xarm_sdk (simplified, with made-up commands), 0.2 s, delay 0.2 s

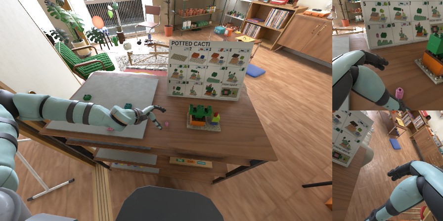R 448 -368 377, -8 3 -100, 90 -42 -8, 81, tips 13 -10 103, 18 89 104, 3 90 105. L 452 74 58, 0 -71 -71, -100 0 1, 81, tips 12 10 103, 20 -89 104, 5 -88 105. Base. Head 7 43. Camera 147 10 499, 62 9 -78, 12 -99 -2
right.set_servo_cartesian([448.3, -367.7, 377.4, -175.2, 0.1, 65.0])
right.set_gripper_position(850)
right.move_thumb(12.7, -10.4, 103.3)
right.move_index(17.8, 89.0, 104.3)
right.move_middle(3.4, 89.6, 105.3)
left.set_servo_cartesian([452.0, 73.6, 58.1, 179.5, -44.9, -89.7])
left.set_gripper_position(850)
left.move_thumb(12.3, 10.1, 103.3)
left.move_index(19.9, -88.5, 104.4)
left.move_middle(5.4, -87.8, 105.1)
base.move(0.0, 0.0, 0.0)
head.move(7.0, 42.8)

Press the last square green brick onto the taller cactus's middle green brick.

right.set_servo_cartesian([448.3, -367.7, 377.5, -175.2, 0.1, 65.0])
right.move_thumb(12.6, -10.3, 103.3)
left.set_servo_cartesian([453.4, 79.9, 82.4, 179.4, -44.3, -89.6])
left.set_gripper_position(638)
left.move_thumb(12.4, -3.5, 104.5)
left.move_index(20.0, -73.0, 104.8)
left.move_middle(5.4, -75.3, 105.0)
